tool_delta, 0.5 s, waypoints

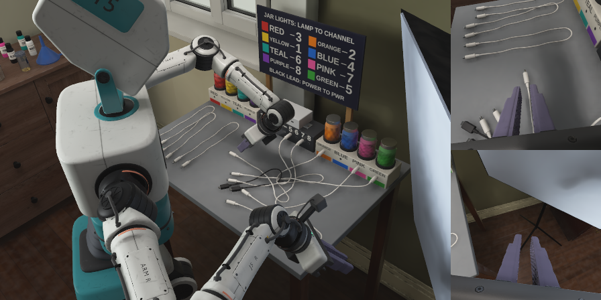R 188 849 632, 62 76 17, 27 0 -96, 17. L -20 947 1196, -44 78 45, 72 0 70, 16. Base. Camera 1801, -5 62 78, 100 9 0

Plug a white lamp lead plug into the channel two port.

R500500500 L505502578504500496510
